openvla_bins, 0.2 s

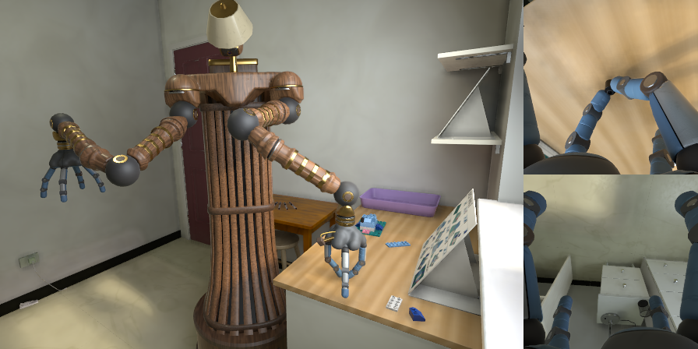R -791 71 1227, 4 98 20, 26 18 -95, 195, tips 0 -110 179, 109 0 179, 0 109 179, -109 0 179. L 285 339 1005, 3 98 19, -97 -2 26, 9, tips 0 14 178, 130 0 170, 0 -15 178, -127 0 172. Base. Camera 566, -4 -98 -20

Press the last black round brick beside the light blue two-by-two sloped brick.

128 128 128 128 128 128 255 128 128 128 128 128 128 128 128 128 128 128 128 128 126 128 128 128 128 0 128 128 128 124 128 131 128 128 128 128 128 128 128 128 128
